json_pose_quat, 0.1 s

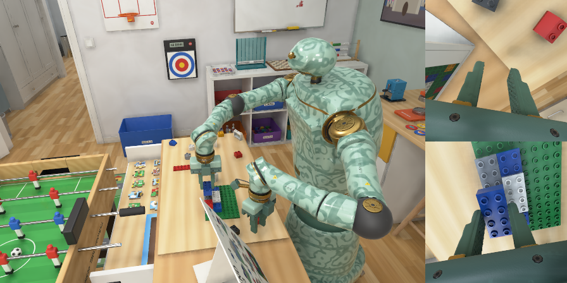R 557 105 95, 0 0 -100, -100 5 0, 31. L 413 321 82, 0 0 -100, -80 -61 0, 32. Base. Camera 603 981 780, -7 -87 -49, -99 11 -4
{"right": {"position": [0.557, 0.105, 0.095], "rotation": [0.001, 0.688, -0.726, -0.001], "gripper": 0.031}, "left": {"position": [0.413, 0.321, 0.082], "rotation": [0.000, 0.896, -0.444, 0.001], "gripper": 0.032}, "base": [0.000, 0.000, 0.000]}

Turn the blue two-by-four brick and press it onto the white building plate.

{"right": {"position": [0.557, 0.105, 0.088], "rotation": [0.000, 0.689, -0.725, 0.000], "gripper": 0.000}}
